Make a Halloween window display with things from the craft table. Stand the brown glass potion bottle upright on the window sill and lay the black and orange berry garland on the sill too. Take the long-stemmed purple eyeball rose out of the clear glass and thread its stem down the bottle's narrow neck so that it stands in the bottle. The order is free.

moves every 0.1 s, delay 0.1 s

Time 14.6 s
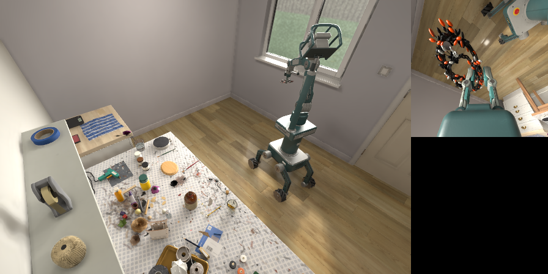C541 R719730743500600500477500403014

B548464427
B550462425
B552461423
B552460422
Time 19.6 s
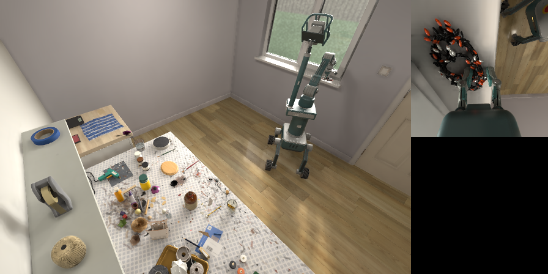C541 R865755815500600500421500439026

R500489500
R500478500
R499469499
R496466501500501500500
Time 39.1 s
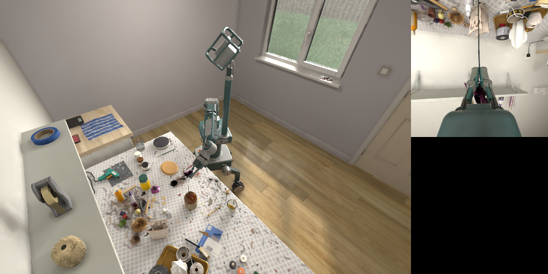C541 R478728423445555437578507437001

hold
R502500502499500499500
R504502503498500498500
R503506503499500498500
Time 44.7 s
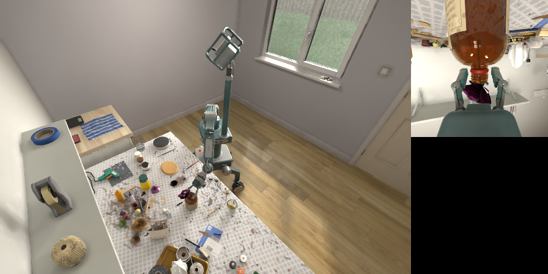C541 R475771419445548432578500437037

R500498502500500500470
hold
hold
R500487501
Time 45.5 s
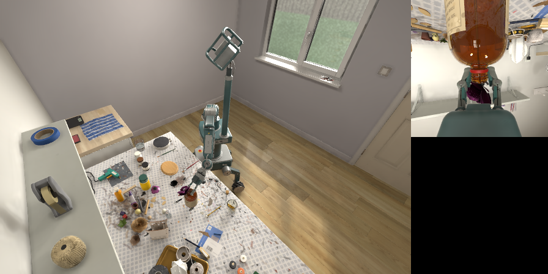C541 R474760420445548432578500437027

R500460528499501500500
R499463537499502500500
R499466542
R500468545500502500500
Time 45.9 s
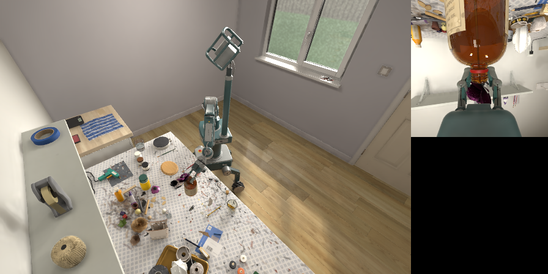C541 R474744433444548433577500436027

R500469545500503500500
R500468545
R499468545500502501500
R499469545500502500500
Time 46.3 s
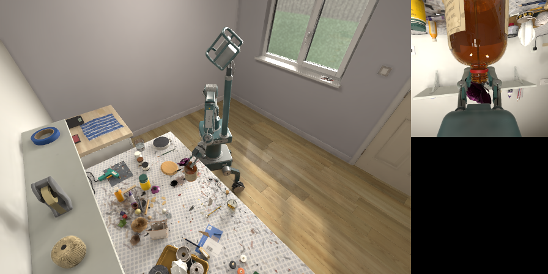C541 R474731452442548434575500434027

R500469545500502500500
R500470543499503500500
R500472540
R500478531500502500500
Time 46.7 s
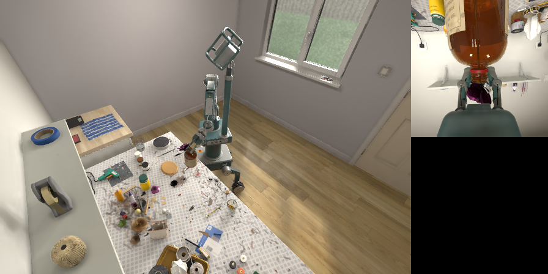C541 R473719471440548436573500431027

R500484520
R500492510
R500496504
hold
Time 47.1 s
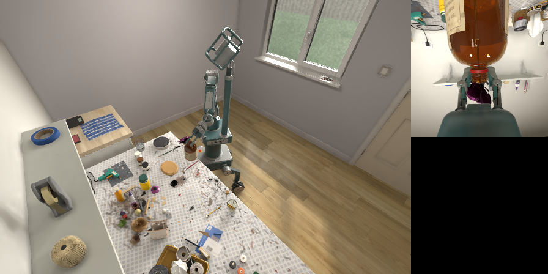C541 R473714478439549437572500430027

hold
hold
hold
B495497505
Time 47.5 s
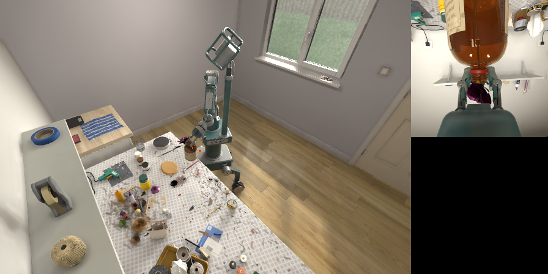C541 R473714478439548437572500430027

B488492514
R501496503 B478486523
B470481532
B463476540
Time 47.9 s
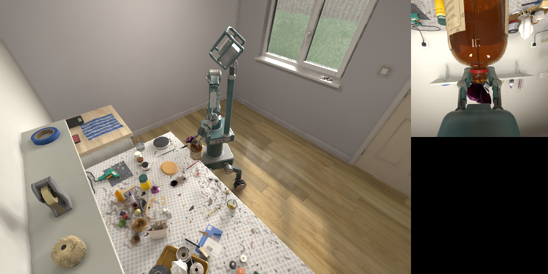C541 R485714481442549434575500434027

B457471547
B452468553
B449465558
B447463560
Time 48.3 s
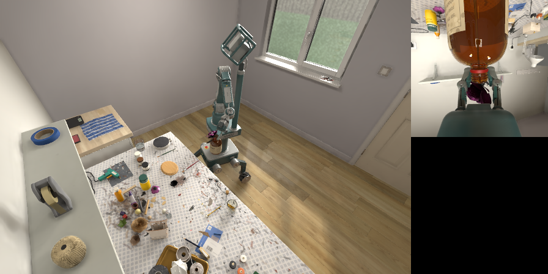C541 R522714495453548426584500446027

B445462562
B445462562
B446463561
B449465558
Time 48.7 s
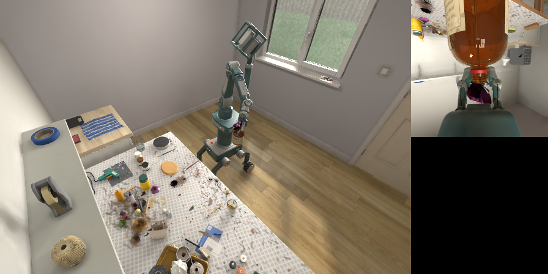C541 R564714520468548419593500463027

B453468553
B458472548
B464477541
B471482533
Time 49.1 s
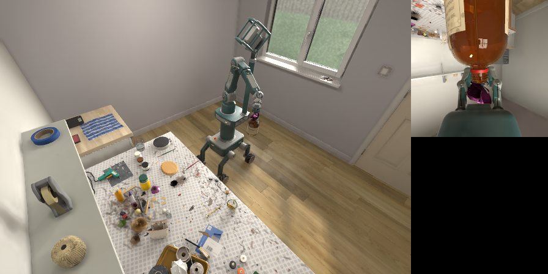C541 R595714546481548415598500478027

B479487524
B487492514
B494497506
B494500506
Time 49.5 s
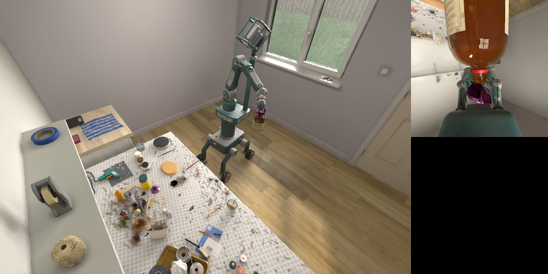C541 R606714558486548414599500484027

B486501514
B474501524
B463501532
B455501540
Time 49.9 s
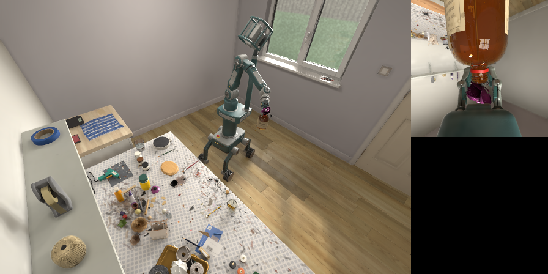C541 R619714565491549413599500490027

B448501548
B442501554
B437501559
B435501561
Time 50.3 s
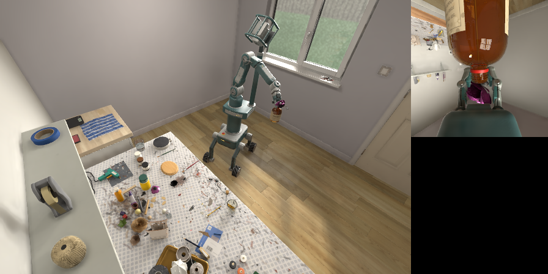C541 R654714593504548413600500505027

B434501563
B434500563
B435500561
B438501558
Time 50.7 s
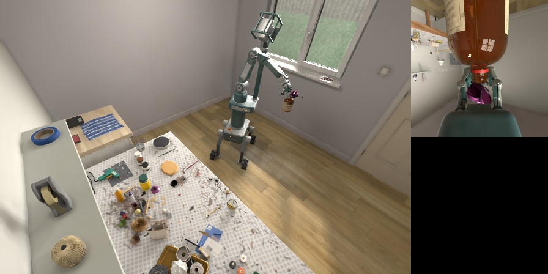C541 R692714633521548415597500524027

B443501554
B449501548
B457502541
B466502533
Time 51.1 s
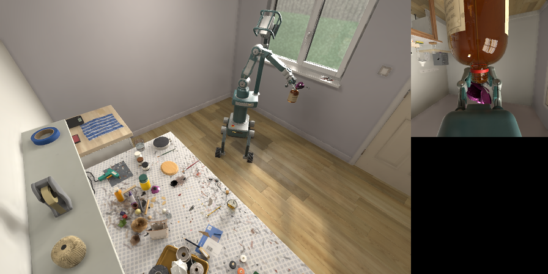C541 R716714672534548419592500539027

B475501524
B485501515
B494501506
B496504506
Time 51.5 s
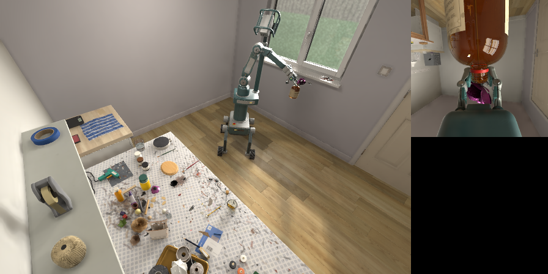C541 R724714689539548422590500545027

B489509513
B479516523
B471523532
B464528541
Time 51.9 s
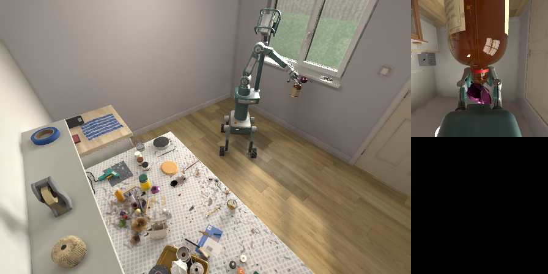C541 R734714700543548424587500549027

B458531548
B453534553
B449536557
B447537560
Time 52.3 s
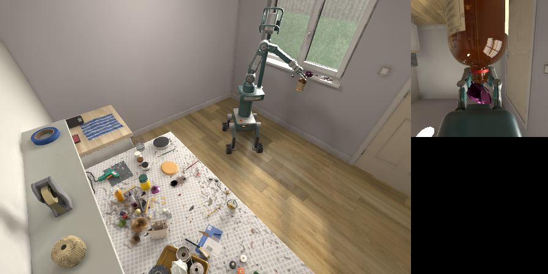C541 R761714737554548431579500562027

B446538562
B446538562
B448538560
B450536557
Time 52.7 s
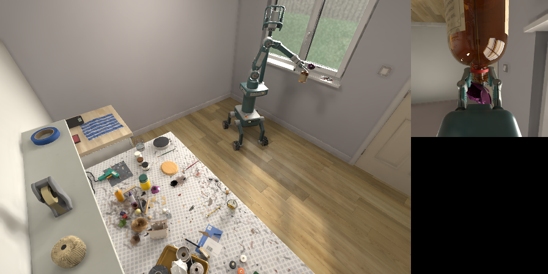C541 R785714787566548442566500575027

B454533553
B460530547
B467525539
B473520531
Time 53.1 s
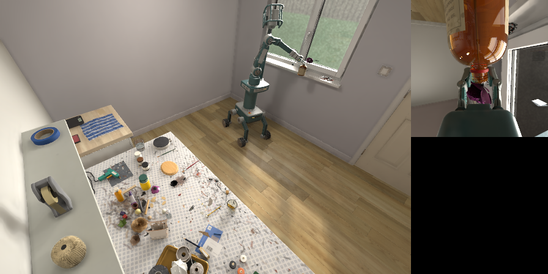C541 R797714832574548453553500585027

B481515523
B489509514
hold
hold
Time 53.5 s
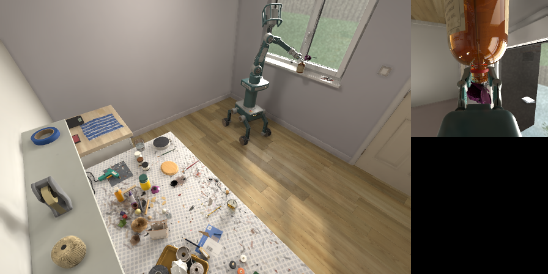C541 R800714850577548458548500588027

hold
hold
hold
hold
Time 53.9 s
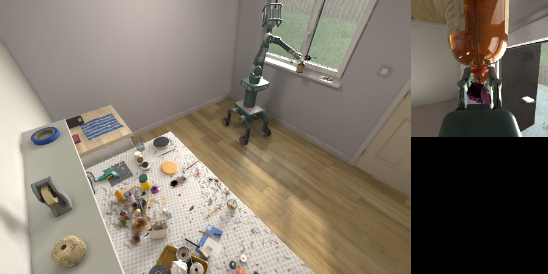C541 R799714849577548458548500588027

hold
hold
hold
R510498504
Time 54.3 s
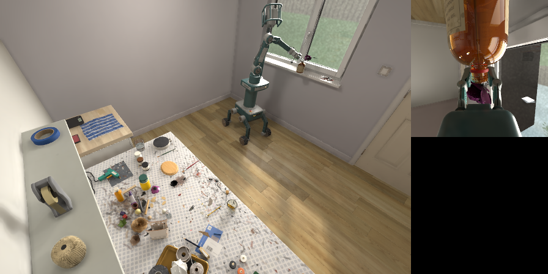C541 R800714849577548458548500588027

R524499508
R536500511
R544500514
R548500515
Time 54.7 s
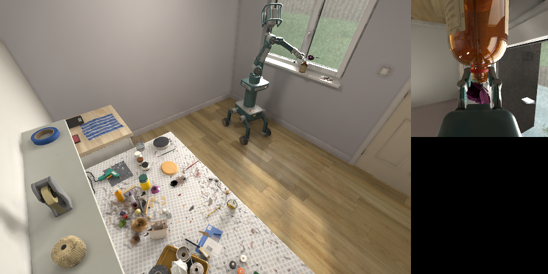C541 R812715853576549458548500587027

R550500516
R550500515
R546502515
R533509511
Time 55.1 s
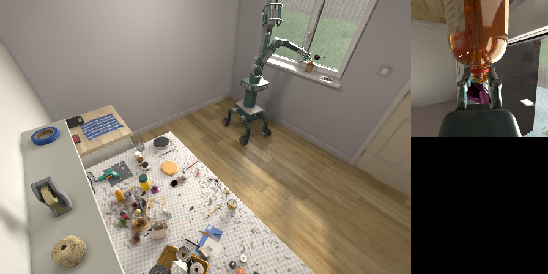C541 R835716860576549458548500587027

R519517507
R508517503
R501512501
R498507500
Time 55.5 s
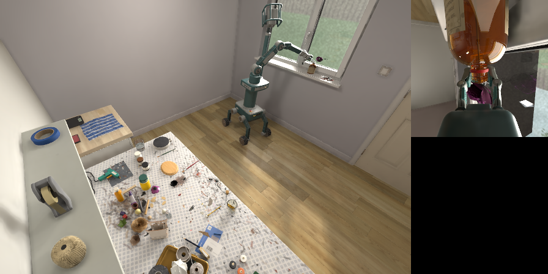C541 R843724862577548458548500588027

R498505500
R498502500
hold
hold
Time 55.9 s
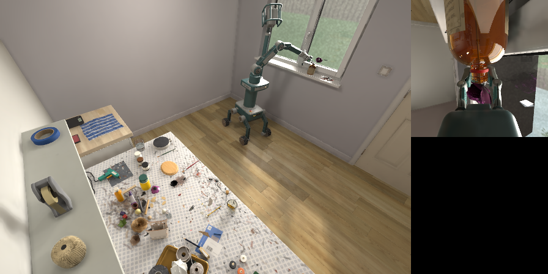C541 R843726862577548458548499588027

hold
R499501500499500501519
hold
R498500500500500500500
hold
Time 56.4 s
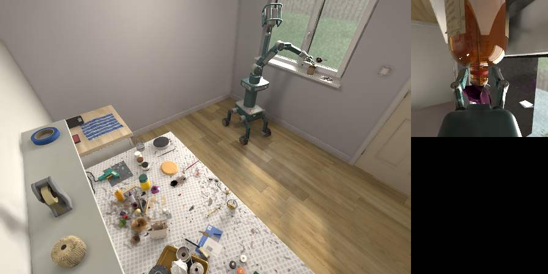C541 R843726862577548458548500588047

hold
R499498500
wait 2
R491496504
R482493509
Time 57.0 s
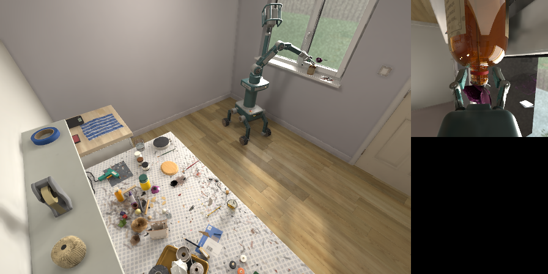C541 R842726862577548458548500588047

R476490512
R472489510
R465488506
R459486503
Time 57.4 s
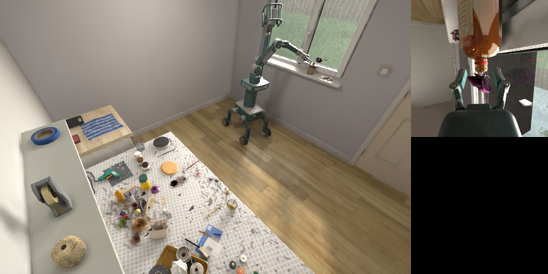C541 R831723867577548458548500588047

R457486500
R459487498
R468490498
R479493498
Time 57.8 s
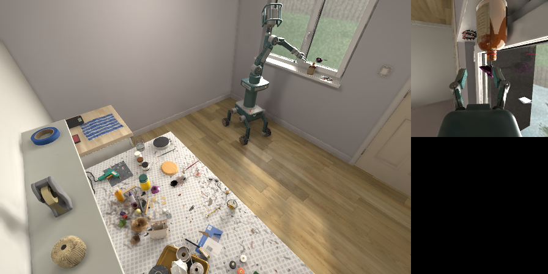C541 R814717867577548458548500588047

R489496499
hold
hold
hold
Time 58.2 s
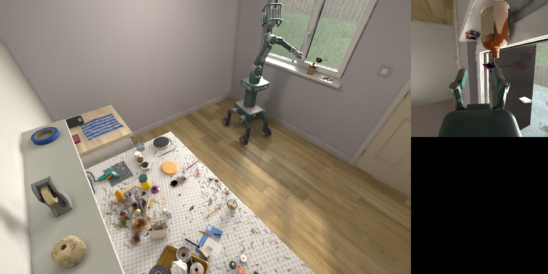C541 R810716866577548458548500588047

hold
hold
hold
hold
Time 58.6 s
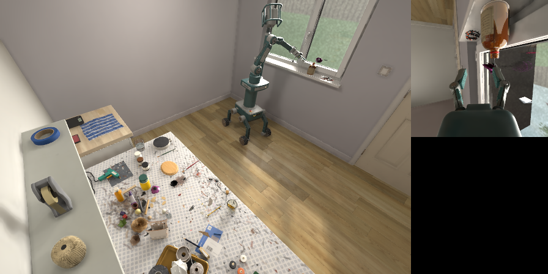C541 R810716866577548458548500588047

hold
hold
hold
hold
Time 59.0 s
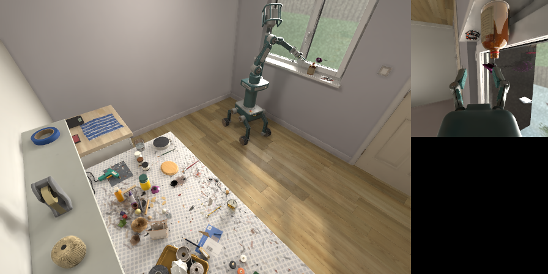C541 R810716866577548458548500588047

done
